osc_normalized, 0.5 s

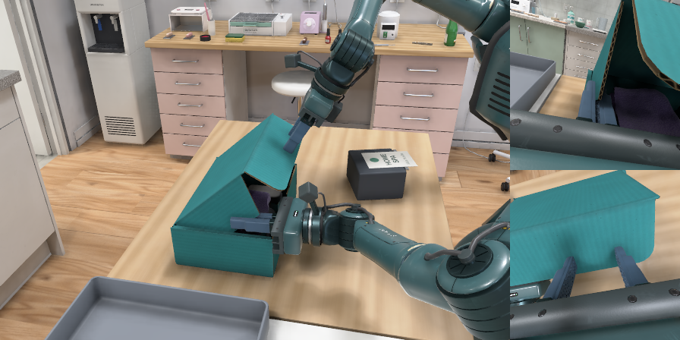R 494 49 1002, 50 1 -87, 0 -100 0, 56. L 565 229 917, 100 0 -5, 0 -100 -1, 2. Base. Camera 368 877 1411, 21 -84 -50, -97 -22 -3

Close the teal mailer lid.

[0.048, 0.000, -0.101, 0.004, -0.304, 0.000, -0.02, -0.002, -0.003, -0.004, -0.006, 0.001, 0.005, 1.00, 0.000, 0.000, 0.000]
